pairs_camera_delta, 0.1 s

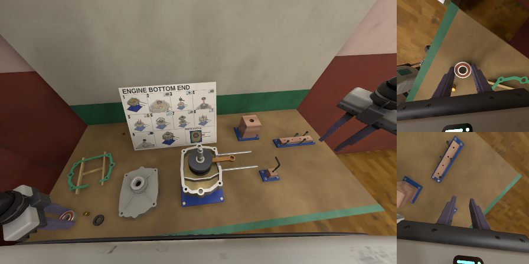R 442 34 438, 0 64 77, 56 64 -53, 36. L -451 294 451, 0 63 77, -72 -54 44, 45. Base. Camera 550, 0 -63 -77

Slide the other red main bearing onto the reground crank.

L: position x=+0 y=-10 z=-10 grip=-10 | base forward=+0 left=+0 turn_left=+0.0
